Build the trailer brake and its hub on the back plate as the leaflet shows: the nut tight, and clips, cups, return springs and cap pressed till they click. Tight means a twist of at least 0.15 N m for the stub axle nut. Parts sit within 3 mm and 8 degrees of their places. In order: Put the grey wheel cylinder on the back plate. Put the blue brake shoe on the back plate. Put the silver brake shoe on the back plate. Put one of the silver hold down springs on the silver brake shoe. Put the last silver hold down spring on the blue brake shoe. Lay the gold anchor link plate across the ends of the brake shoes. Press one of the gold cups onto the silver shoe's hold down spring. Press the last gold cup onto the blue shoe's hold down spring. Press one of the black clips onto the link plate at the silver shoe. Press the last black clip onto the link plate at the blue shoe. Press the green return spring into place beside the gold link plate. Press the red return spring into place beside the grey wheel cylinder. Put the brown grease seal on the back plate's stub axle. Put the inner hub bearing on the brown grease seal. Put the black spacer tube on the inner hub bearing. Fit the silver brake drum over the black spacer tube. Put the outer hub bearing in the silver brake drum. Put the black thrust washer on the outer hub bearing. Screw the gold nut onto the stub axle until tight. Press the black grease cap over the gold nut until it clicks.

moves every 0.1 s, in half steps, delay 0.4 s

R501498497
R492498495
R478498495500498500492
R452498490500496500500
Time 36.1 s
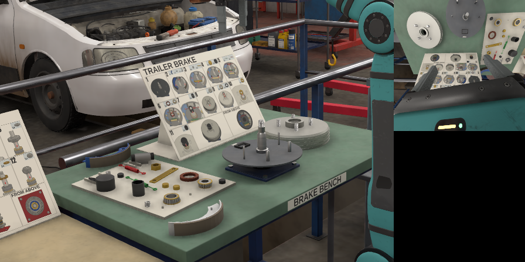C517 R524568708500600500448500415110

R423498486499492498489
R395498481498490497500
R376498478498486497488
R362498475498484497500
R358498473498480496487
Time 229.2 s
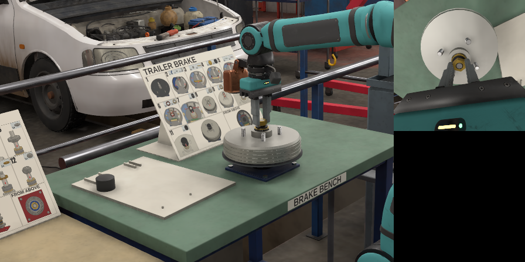C517 R540630680500600500414500450026

R502498500500640500500
R503498501500640500500
R503498501500640500500
R501498502500642500500
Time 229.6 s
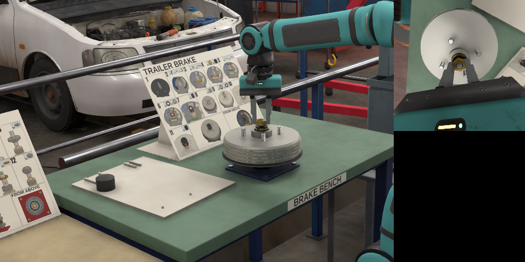C517 R540630680500600500405500532026

R502498501500642500500
R502498501500642500500
R502498501500642500500
R502498500500634500500
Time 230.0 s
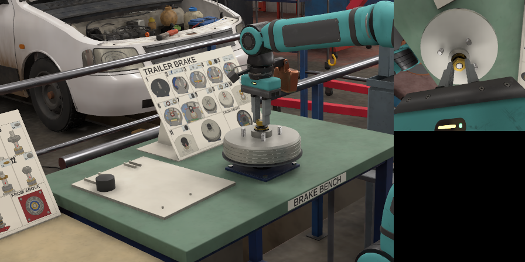C517 R540630680500600500454500589026

R502498500500598500500
R502498501500558500500
hold
hold
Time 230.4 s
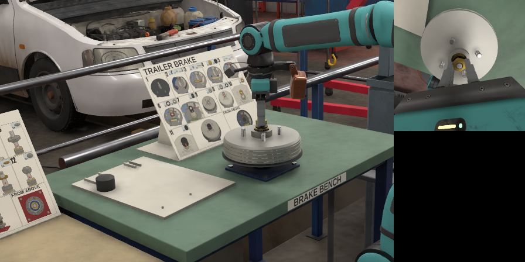C517 R540630680500600500519500598026

hold
hold
R502498499
hold
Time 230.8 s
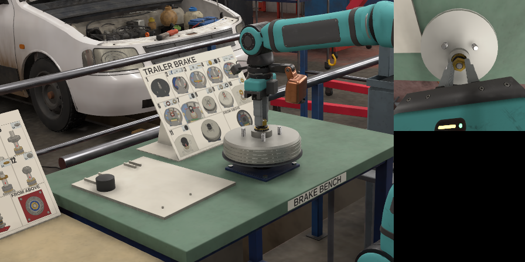C517 R540630680500600500550500587026

hold
hold
R502498499500500500512
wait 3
R502498499500496500500
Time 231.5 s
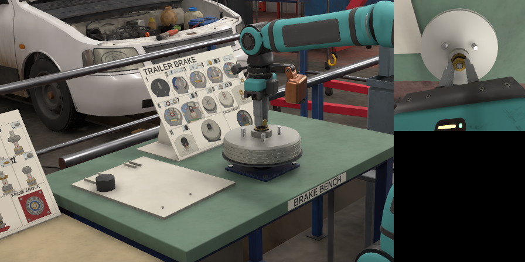C517 R540630680500600500551500586026

R502498499500462500500
R502498499500420500500
R500498500500382500500
R502498499500362500500
R502498500500354500500
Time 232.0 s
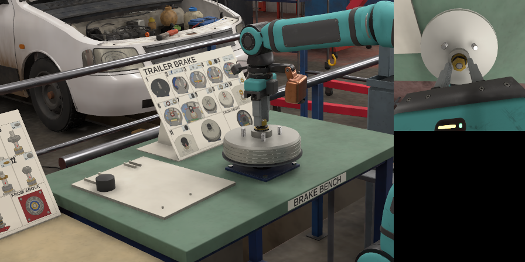C517 R540630680500600500550500587038

R502498500500352500500
R502498498500352500500
R501498498502352501500
R501498498502352501500
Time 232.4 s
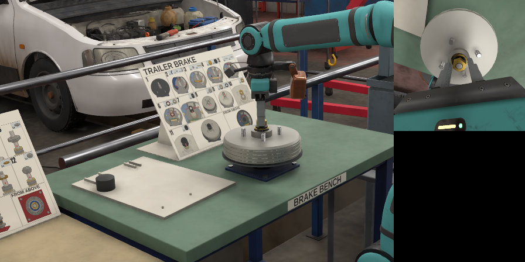C517 R540630681500600500502500600038

R501498499501352501500
R502498499500352500500
R502498499500350500500
R502498500500350500500
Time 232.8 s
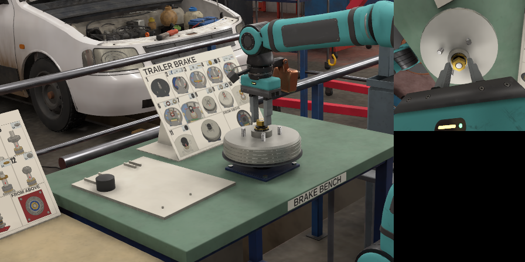C517 R540630681500600500430501571038

R502498498500350502500
R502498498500352502500
R501498498499352502500
R501498498500352500500
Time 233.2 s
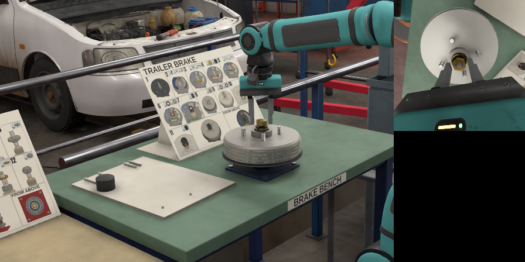C517 R540630681500600500401500488038

R501498499500352500500
R502498499500352500500
R502498499500350500500
R502498500500350500500
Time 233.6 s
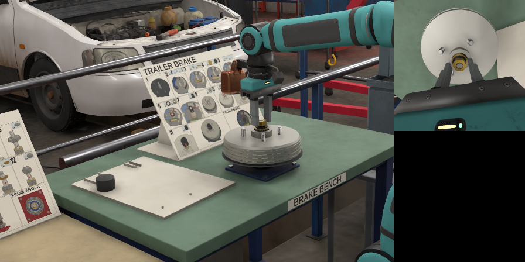C517 R540630680500600500440500420038

R502498500500350500500
R500498500500352500500
R501498498500352500500
R501498498500352500500
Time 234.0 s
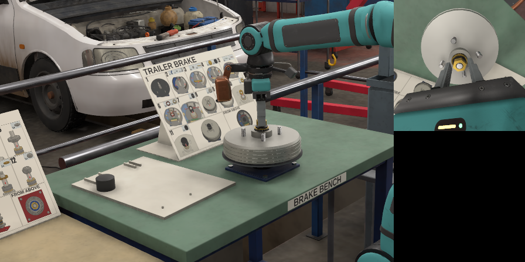C517 R540630680500600500516500401038

R502498499500354500500
R502498499500388500500
R502498499499430498500
hold
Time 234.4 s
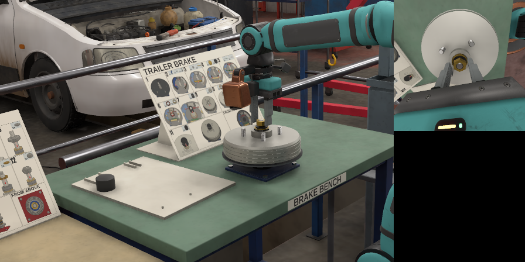C517 R540630681500600500582500443038

hold
R500498498500498500500
R500498498500500500462
hold
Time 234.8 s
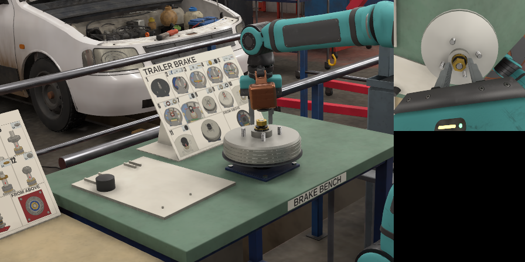C517 R540630681500600500600500497038

hold
R502498500
R502498500500504500500
R502498500500536500500
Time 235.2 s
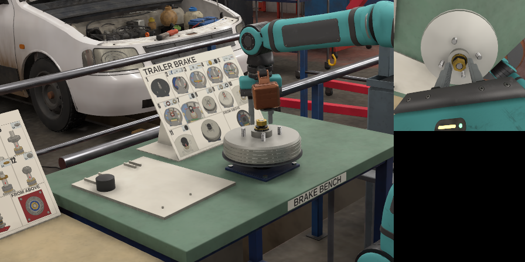C517 R540630680500600500600500500028

R502498500500580500500
R502498500500618500500
R502498500500638500500
R502498499500644500500
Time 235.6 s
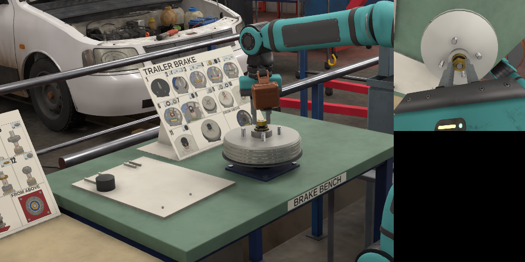C517 R540630680500600500600500498026

R502498499500648500500
R500498500500648500500
R500498500500650500500
R500498500500648500500
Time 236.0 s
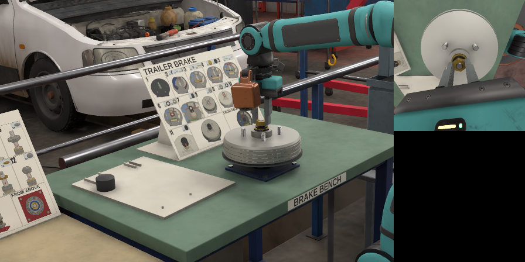C517 R540630680500600500576500435026

R500498500500648500500
R500498500500648500500
R500498500500650500500
R501498502500650500500
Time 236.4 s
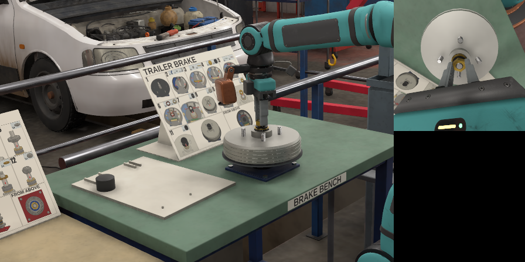C517 R540630680500600500515500401026

R501498502500650500500
R501498501500648500500
R502498501500648500500
R502498501500648500500
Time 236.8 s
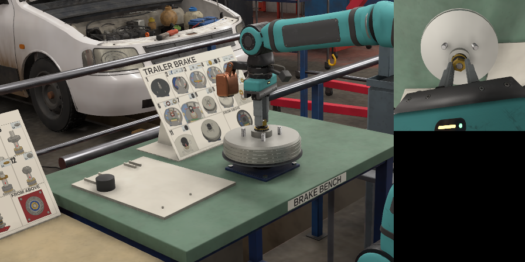C517 R540630680500600500439500420026

R502498502500650500500
R502498502500650500500
R502498502500650500500
R503498501500648500500
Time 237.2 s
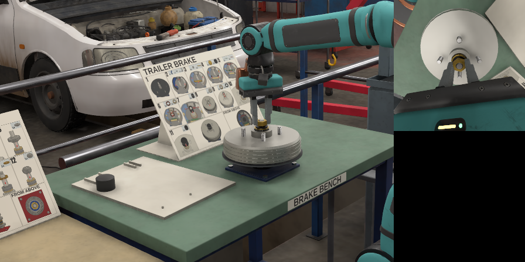C517 R540630680500600500400500498026

R503498501500648500500
R501498501499648499500
R502498501498650499500
R502498501500650500500
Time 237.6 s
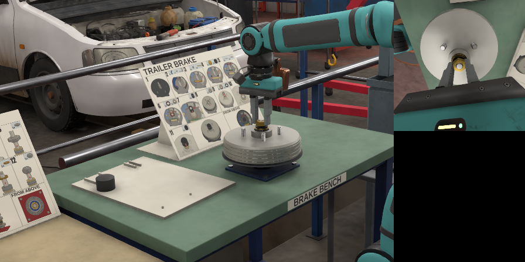C517 R540630680499600500430500571026

R502498500500646500500
R502498500500612500500
R502498500500568500500
hold
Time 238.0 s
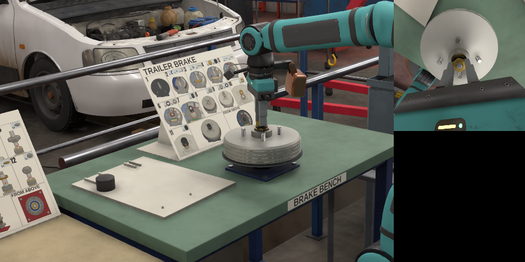C517 R540630680500600500503500600026

R503498501500512500500
hold
hold
hold
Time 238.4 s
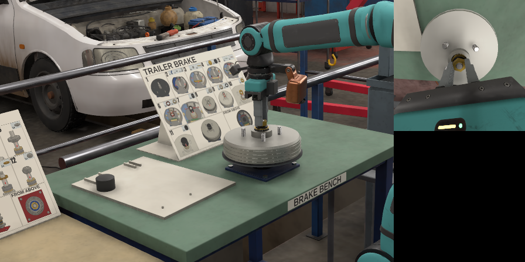C517 R540630680500600500549500587026

R503498501500500500512
hold
hold
hold
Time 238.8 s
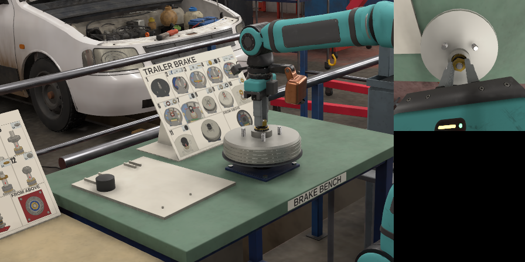C517 R540630680500600500551500586026

R501498497500496500500
R501498497500464500500
R501498497500420500500
R502498499500382500500
R502498499500362500500
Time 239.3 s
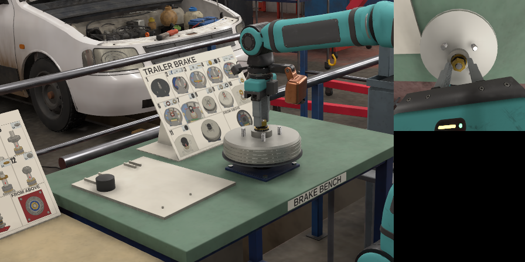C517 R540630681500600500551500586038

R502498500500354500500
R502498498500352500500
R502498498500352500500
R501498498502352501500
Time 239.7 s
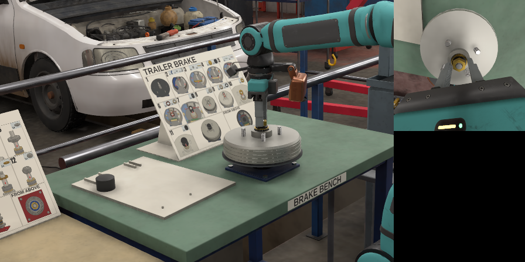C517 R540630681500600500521500598038

R501498498502352501500
R501498499501350501500
R502498499500350500500
R502498499500350500500
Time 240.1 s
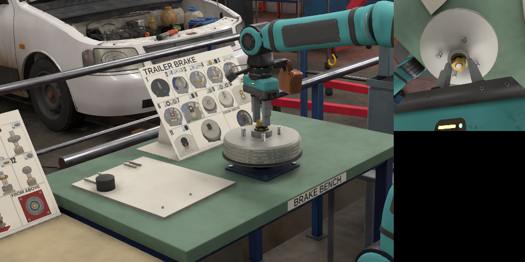C517 R540630681500600500445500584038

R502498500500352500500
R502498498500352502500
R502498498500352502500
R501498498499352502500
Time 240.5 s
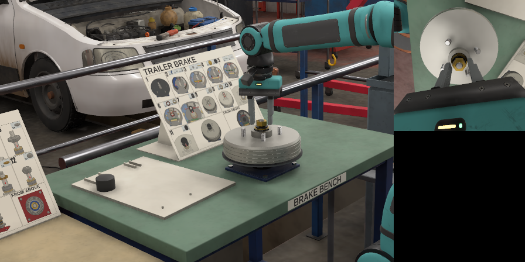C517 R540630681500600500400500508038

R501498498500352500500
R501498499500352500500
R502498499500350500500
R502498499500350500500
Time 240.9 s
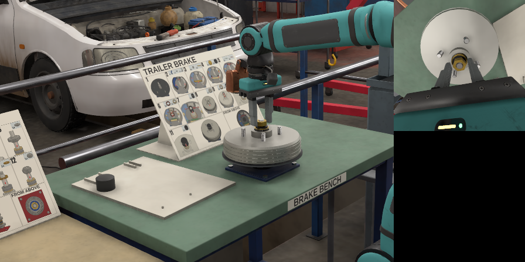C517 R540630680500600500419500442038

R502498500500350500500
R502498500500352500500
R502498501500352500500
R501498498500352500500
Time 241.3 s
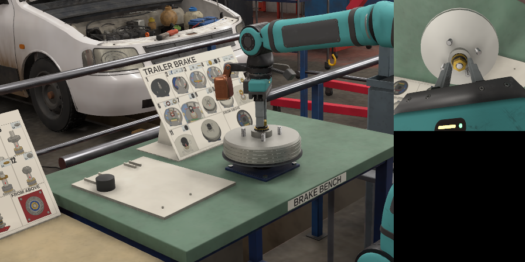C517 R540630680500600500485500401038

R501498498500352500500
R502498499500354500500
R502498499500386500500
hold
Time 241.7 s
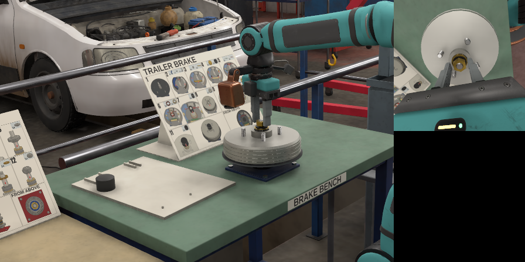C517 R540630681500600500569500428038

hold
hold
hold
R500498498500498500462
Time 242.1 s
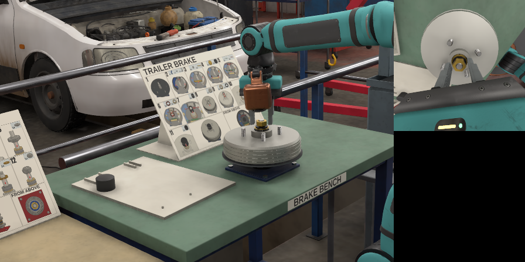C517 R540630681500600500600500491038

hold
hold
R502498500
R502498500500504500500
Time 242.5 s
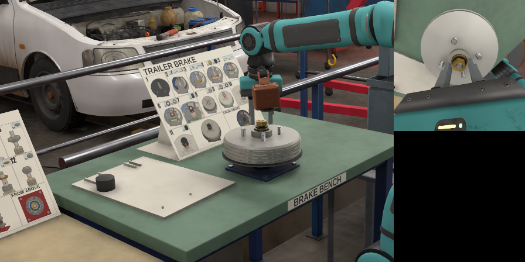C517 R540630681500600500600500499038

R502498500500536500500
R502498500500580500500
R502498500500618500500
R502498500500638500500
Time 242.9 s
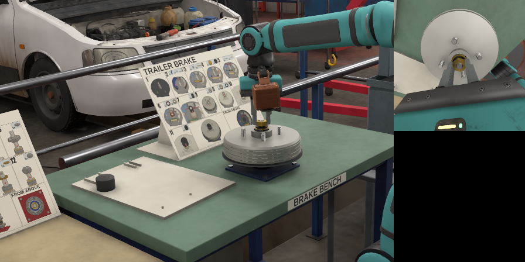C517 R540630680500600500600500500026

R502498499500644500500
R502498499498648501500
R502498499498648501500
R500498500500650500500
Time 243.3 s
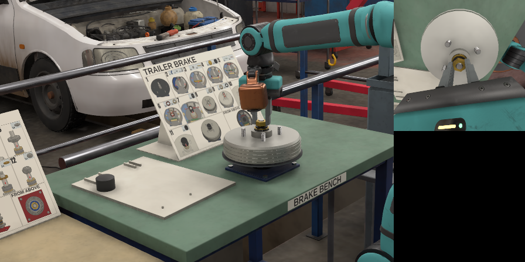C517 R540630680500600500587500451026

R500498500500648500500
R500498500500648500500
R500498500500648500500
R500498500500650500500
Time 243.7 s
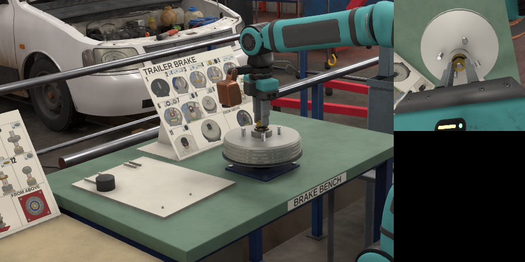C517 R540630680500600500535500406026

R501498502500650500500
R501498502500650500500
R501498501500648500500
R502498501500648500500
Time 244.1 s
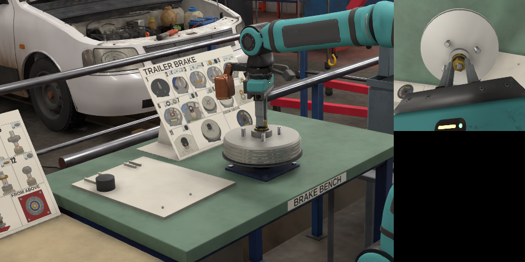C517 R540630680500600500457500410026

R502498501500648500500
R502498502500650500500
R502498502500650500500
R502498502500650500500
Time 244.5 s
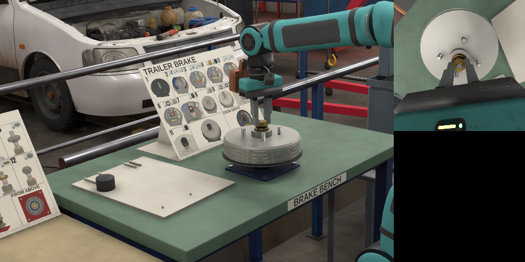C517 R540630680500600500402500478026

R503498501500648500500
R501498502500648500500
R501498501500648500500
R502498501500650500500
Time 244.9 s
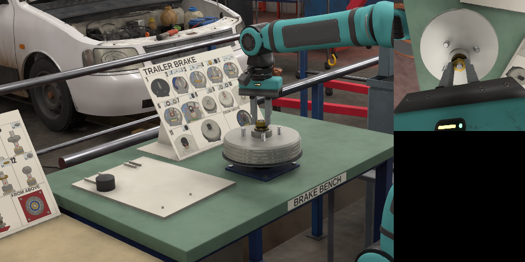C517 R540631680500600500417500556026

R502498501500650500500
R502498500500646500500
R502498500500612500500
R502498502500568500500
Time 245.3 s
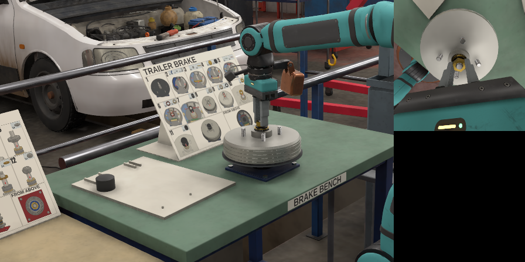C517 R540631680500600500482500598026

hold
R503498501500512500500
hold
hold
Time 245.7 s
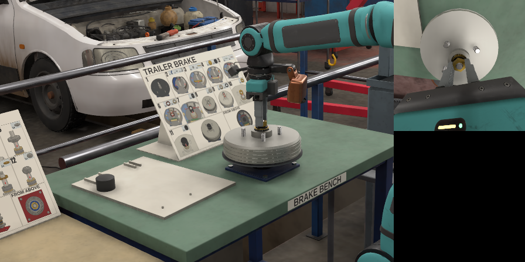C517 R540631680500600500543500590026

hold
R502498499
hold
hold
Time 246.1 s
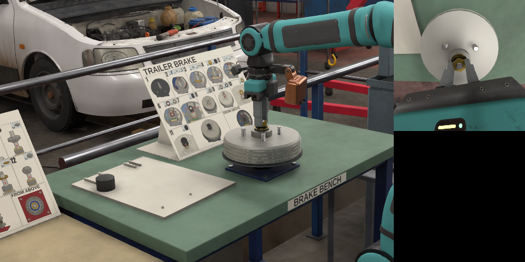C517 R540631680500600500551500586026

hold
R502498499500500500512
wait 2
R502498499500472500500
R502498499500430500500
R502498499500392500500
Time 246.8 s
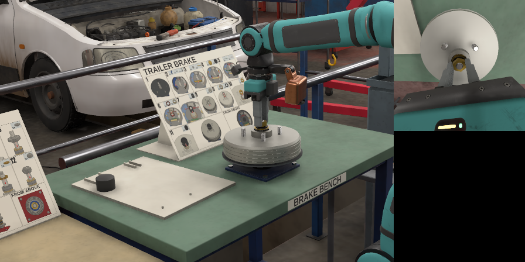C517 R540631680500600500551500586038

R502498499500368500500
R502498499500358500500
R502498500500354500500
R502498498502352500500
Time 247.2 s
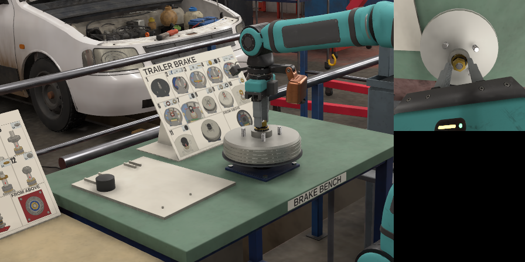C517 R540631680500600500540500592038

R503498499502352501500
R501498498502350501500
R501498498500350500500
R502498499500350500500
